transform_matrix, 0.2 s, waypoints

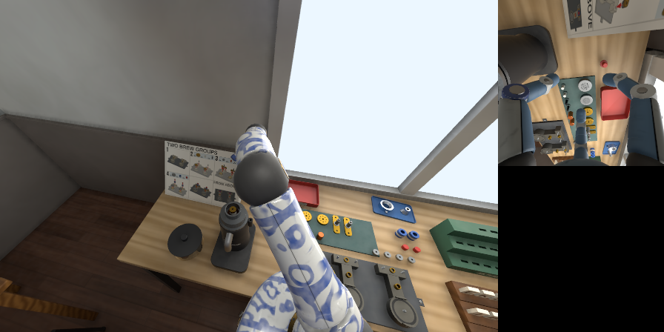R 524 267 223, 1 0 -100, 81 -59 0, 76, tips 0 -46 147, 39 23 147, -40 23 147. Base. Camera 19 170 846, 68 16 -71, 23 -97 0
matrix: 0.588 0.809 0.007 0.524 0.809 -0.588 0.003 0.267 0.007 0.004 -1.000 0.223; gripper: 0.076; thumb: 0.000 -0.046 0.147; index: 0.039 0.023 0.147; middle: -0.040 0.023 0.147
base: 0.000 0.000 0.000

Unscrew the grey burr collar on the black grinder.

matrix: 0.832 0.555 0.000 0.480 0.555 -0.832 -0.009 0.278 -0.005 0.007 -1.000 0.257; index: 0.040 0.023 0.147
